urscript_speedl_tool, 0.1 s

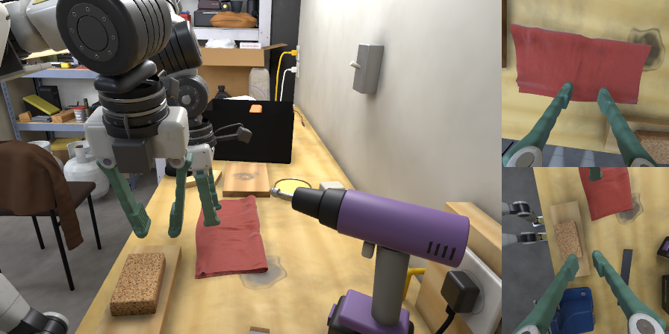R -120 240 364, -1 98 21, 100 0 4, 27. L -76 356 587, 14 99 1, 5 0 -100, 46. Camera 1309, 1 39 92, 100 -2 0

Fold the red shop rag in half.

speedl(in_tool([0.000, 0.000, 0.000, 0.00, 0.00, 0.00]), a=5) # right
rq_move(200) # right
speedl(in_tool([-0.002, -0.019, 0.004, -0.01, -0.01, -0.18]), a=5) # left
rq_move(205) # left
